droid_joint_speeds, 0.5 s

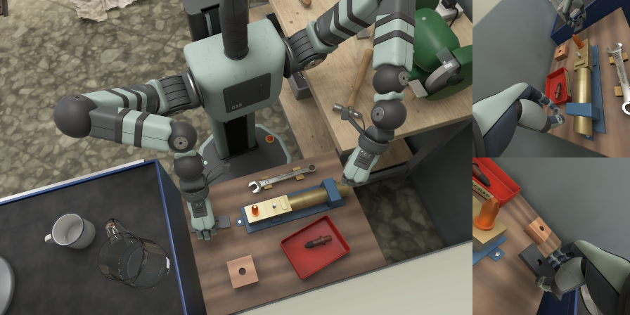R joints 153 45 51 133 70 0 0, 437 -230 84, 0 -1 -100, 98 -18 0, 28, tips 13 19 104, 18 60 105, 4 60 105, -11 59 102. L joints 164 30 24 113 12 -31 -49, 470 136 139, -1 0 -100, -65 76 0, 5, tips 13 -27 105, 13 -51 105, 6 -38 52, -8 -36 47. Torso joints 639. Base. Camera 664 -186 937, -40 9 -91, 35 93 -6

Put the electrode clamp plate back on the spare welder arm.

[0.14, -0.29, 0.18, -0.25, 0.02, -0.37, 0.01, 0.84, -0.002, 0.000, 0.001, 0.000, 0.000, 0.000, 0.000, 0.000, 0.000, 0.000, 0.000, 0.000, 0.00, 0.00, 0.00, 0.00, 0.00, 0.00, 0.00, 1.00, 0.000, 0.000, 0.000, 0.000, 0.000, 0.000, 0.000, 0.000, 0.000, 0.000, 0.000, 0.000, 0.000, 0.000, 0.000, 0.000]
